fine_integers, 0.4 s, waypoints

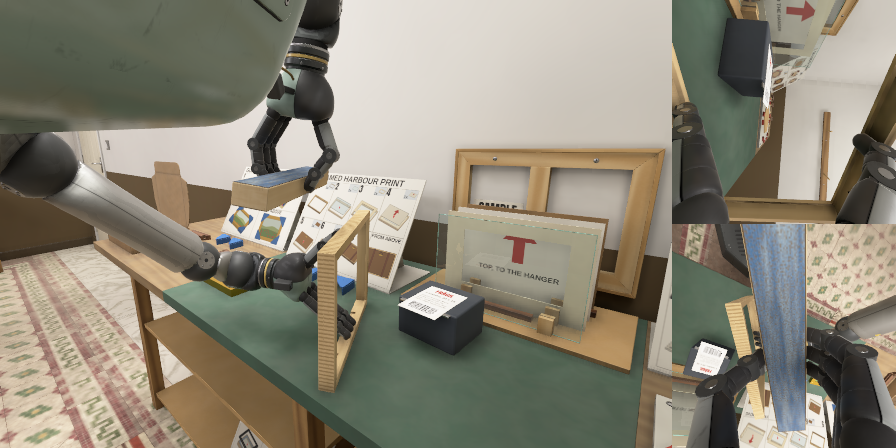R 426 3 316, -1 18 -98, 0 98 18, 39, tips 0 -27 144, 23 29 146, 0 29 146, -23 29 146. L 524 -64 114, -3 -100 -2, 0 -2 100, 126, tips 0 85 132, 23 -96 135, 0 -96 135, -23 -96 135. Base. Camera -51 -180 368, 94 23 -24, 24 -97 -2
42573,316,31551,48,-31184,-2769,3867,0,-2693,14393,2303,2941,14619,0,2943,14619,-2303,2945,14619,52406,-6406,11444,15914,-203,-196,12610,0,8546,13229,2303,-9588,13504,0,-9586,13506,-2303,-9591,13501,0,0,0

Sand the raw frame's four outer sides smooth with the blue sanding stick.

40004,-5831,26095,-74,-31325,-889,2401,0,501,12995,2303,1070,14131,0,1072,14131,-2303,1074,14131,52417,-6439,11329,15912,-133,-270,12610,0,12511,9351,2303,-11108,11588,0,-11106,11590,-2303,-11411,11285,2,-7,-2
